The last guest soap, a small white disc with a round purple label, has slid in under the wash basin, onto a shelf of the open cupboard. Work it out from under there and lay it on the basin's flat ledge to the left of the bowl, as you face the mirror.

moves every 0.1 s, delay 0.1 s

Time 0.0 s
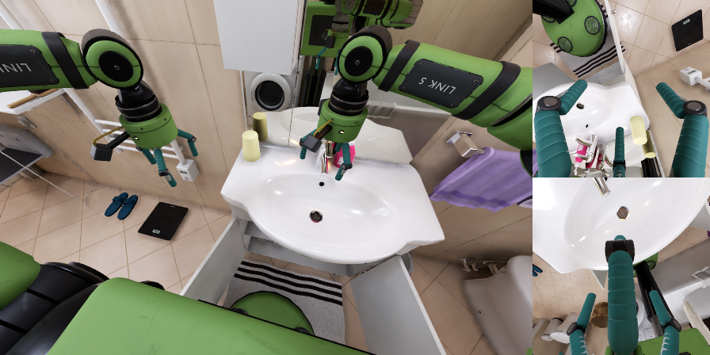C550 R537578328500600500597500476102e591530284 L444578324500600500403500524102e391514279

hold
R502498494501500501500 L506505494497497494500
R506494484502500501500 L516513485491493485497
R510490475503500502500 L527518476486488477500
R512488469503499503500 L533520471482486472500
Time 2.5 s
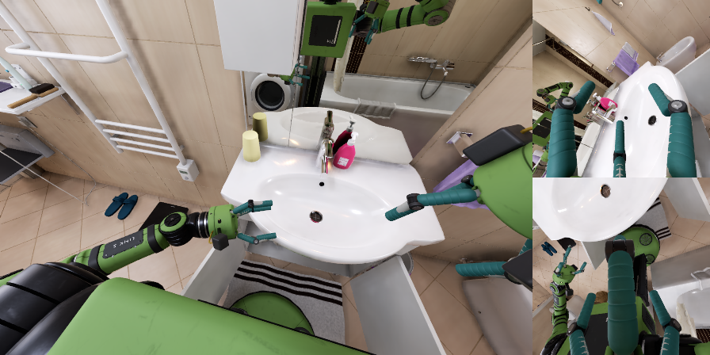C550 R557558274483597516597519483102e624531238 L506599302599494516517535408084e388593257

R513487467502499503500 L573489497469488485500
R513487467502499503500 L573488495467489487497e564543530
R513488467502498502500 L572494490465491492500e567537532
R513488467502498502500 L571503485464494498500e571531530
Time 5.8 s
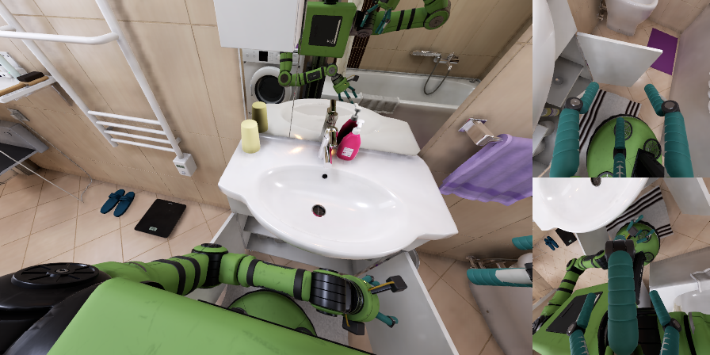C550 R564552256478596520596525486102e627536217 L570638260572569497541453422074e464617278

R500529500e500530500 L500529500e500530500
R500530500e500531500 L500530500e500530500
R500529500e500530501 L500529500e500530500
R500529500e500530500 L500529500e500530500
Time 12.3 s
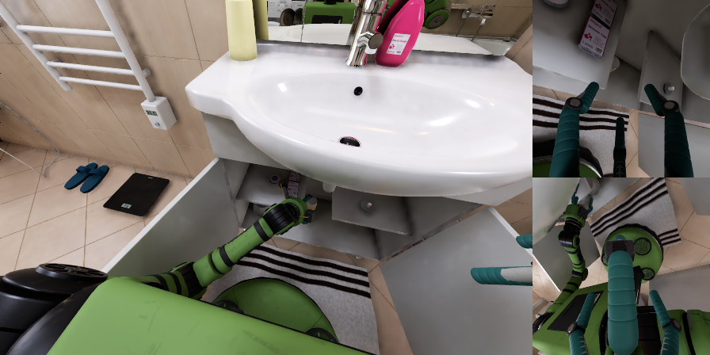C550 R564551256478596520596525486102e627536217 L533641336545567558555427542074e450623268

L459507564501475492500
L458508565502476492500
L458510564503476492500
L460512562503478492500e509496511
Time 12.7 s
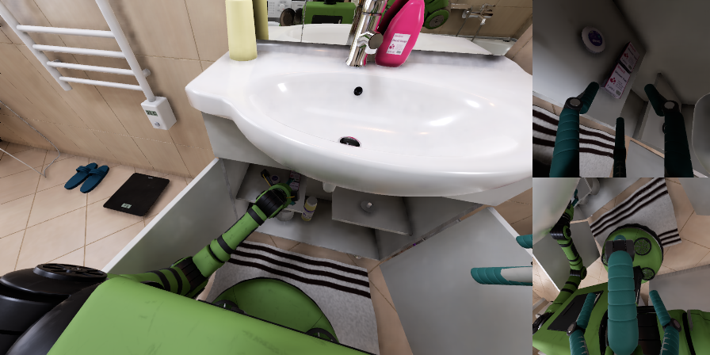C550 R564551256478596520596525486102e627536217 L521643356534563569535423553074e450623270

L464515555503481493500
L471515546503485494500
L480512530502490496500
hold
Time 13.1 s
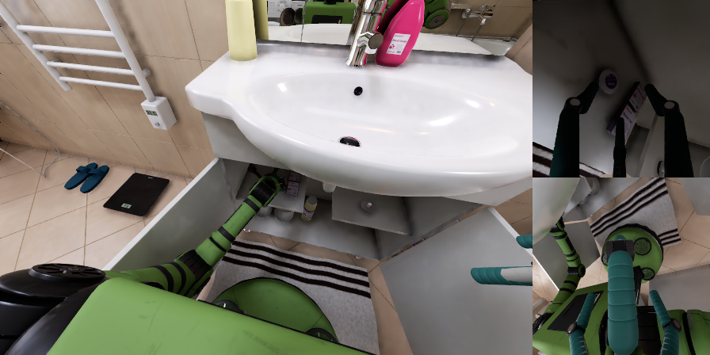C550 R564551256478596520596525486102e627536217 L510648373524559577518420556074e453621274

hold
hold
hold
L505506513
L510512524
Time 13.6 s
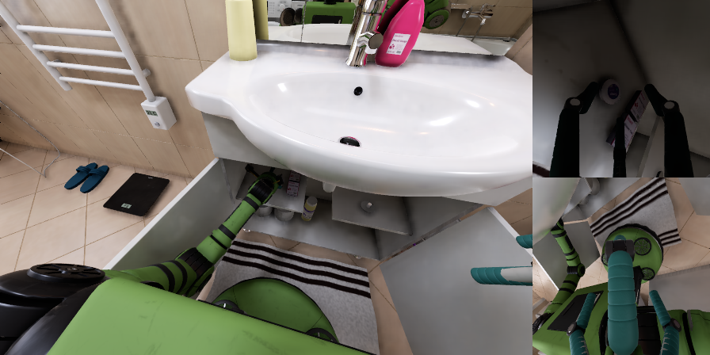C550 R564551256478596520596525486102e627536217 L508649375522558578516419556074e453621275

L510518527
L508521520
L504518510
L502512504500500500472
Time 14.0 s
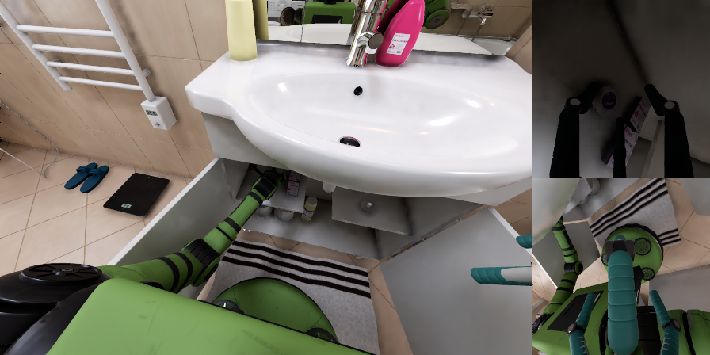C550 R564551256478596520596525486102e627536217 L510653382522559578516419556074e457618281

L501506502
L500503502
hold
L500501501
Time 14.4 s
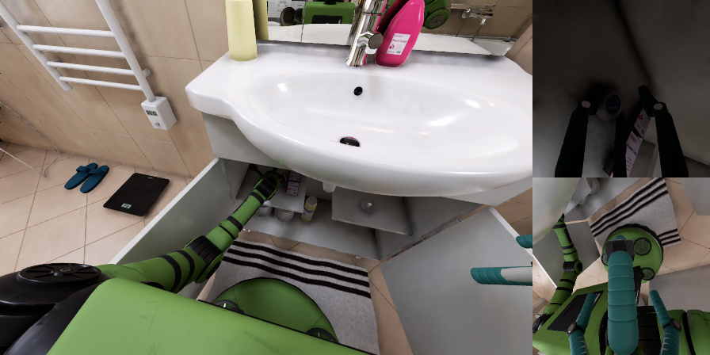C550 R564551256478596520596525486102e627536217 L511656384522558578516419556056e459617282

L500499500
L500495499
L498484494
L497474489
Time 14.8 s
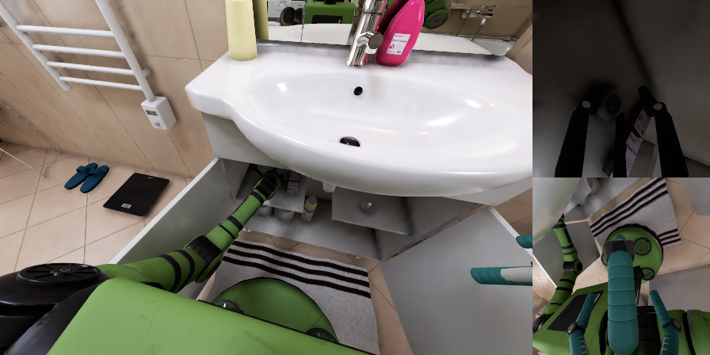C550 R564551256478596519596525486102e627536217 L511656383522559578516419556056e459617282

L497476488
L498484492
hold
hold
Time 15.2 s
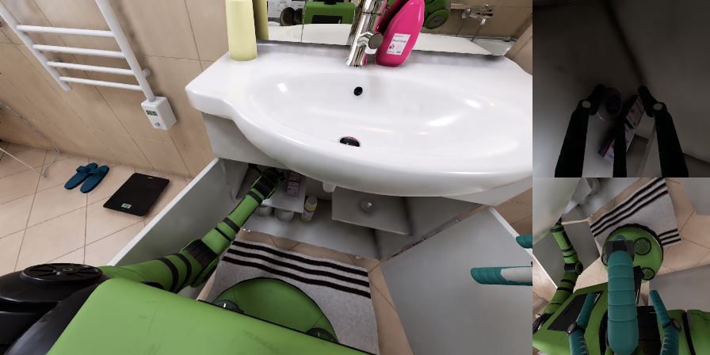C550 R564551256478596520596525486102e627536217 L510649380522559578516419556056e456618280

hold
L500500500
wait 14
L499499480500500498500
L498498460499500496500
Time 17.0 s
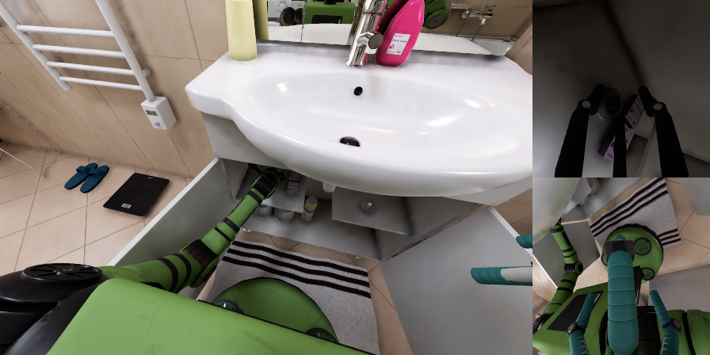C550 R564551256478596520596525486102e627536217 L510649380522559578516419556056e456619280

L496498442498500494500
L495496436497500492500
L494496434495501491500e479514446
L492495433494502491500
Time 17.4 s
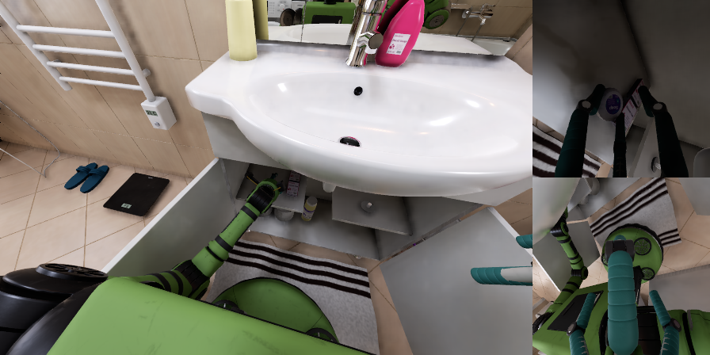C550 R564551256478596519596525486102e627536217 L509648364526559577510419558056e451623268

L490494433493503490500
L488493433492504489500
L486491434491506488500
L485490434490507488500
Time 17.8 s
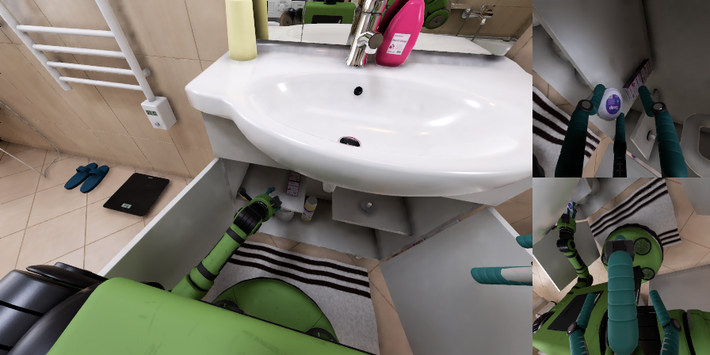C550 R564551256478596519596525486102e627536217 L506646343535561571504423564056e443626252

L482489435489509487500
L482489439488509487500e449483466
L486491455491507489500e460485476
Le477491486
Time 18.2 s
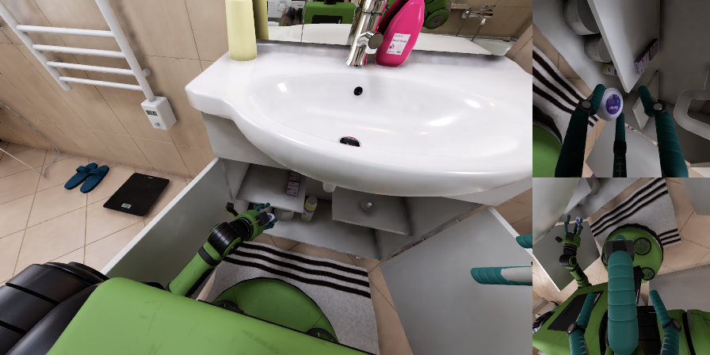C550 R564551256478596519596525486102e627537217 L500643324549563561500431572056e428623240

L497497489497502497500
hold
hold
hold
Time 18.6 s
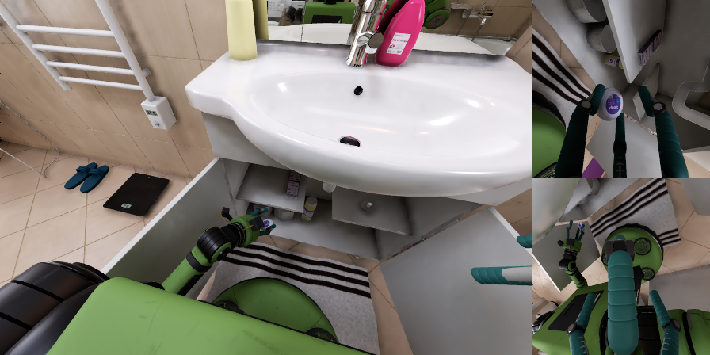C550 R564550256478596519596525486102e627536217 L499642319553563557499433574056e422620237

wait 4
R500497500e500497499 L500498500e501497499
R500492500e500492499 L500492500e501491499
R500484500e500484500 L500484500e501483499
R500476500e500477500 L500476500e500476500
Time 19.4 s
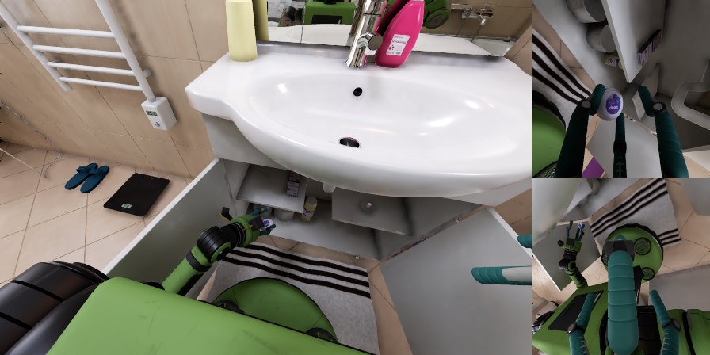C550 R564550256478596520596525486102e627537217 L499642319553563557499433574056e422621237

R500469500e500471502 L500468500e500472501
R500465500e500468503 L500465500e500471502
R500466500e500468502 L500466500e500471501
R500469500e500470501 L500469500e500471501
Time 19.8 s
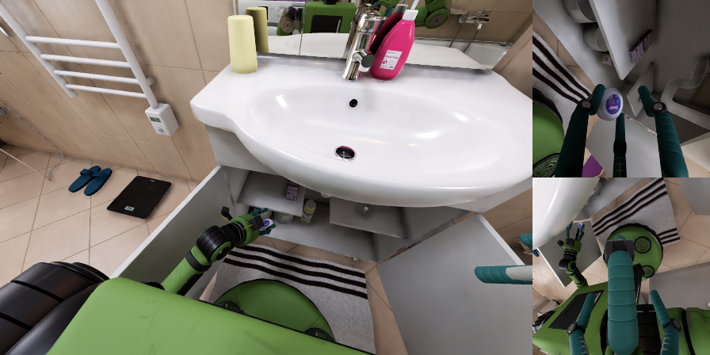C550 R564549256478596520596525486102e627537218 L499641319553563557499433575056e422622237

R500470500e500471500 L500470500e500471500
R500471500e500471500 L500471500e500471500
R500471500e500471500 L500471500e500471500
R500471500e500471500 L500471500e500471500
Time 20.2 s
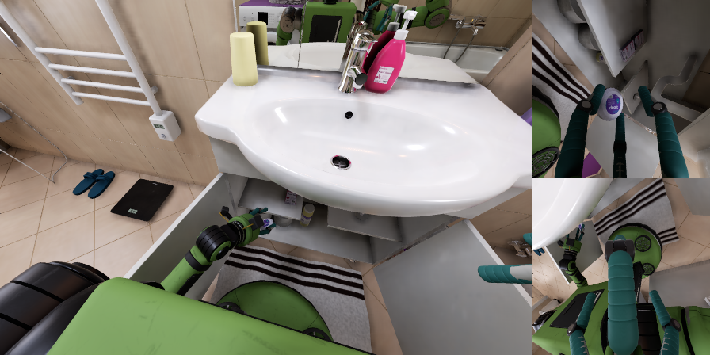C550 R564549256478596520596525486102e627537218 L499640319553563557499433575056e422622237

R500472500e500472500 L500472500e500471500
R500471500e500471500 L500471500e500471500
R500472500e500472499 L500472500e500471500
R500473500e500472499 L500473500e500471499
